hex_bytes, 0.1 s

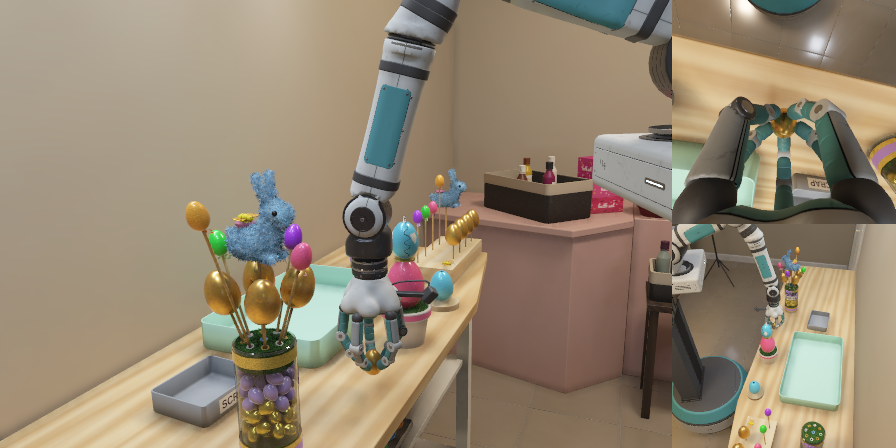R 47 445 922, 1 100 0, -93 1 -37, 26, tips 0 -21 146, 19 -6 146, 12 17 146, -13 18 146, -21 -6 146. Base. Camera 507, -1 22 98, 100 4 0

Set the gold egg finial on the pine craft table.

7FE7FF87B7E77ED80FED58008197F37E78007E67F37E87E78187E67E781980C7E7800800800
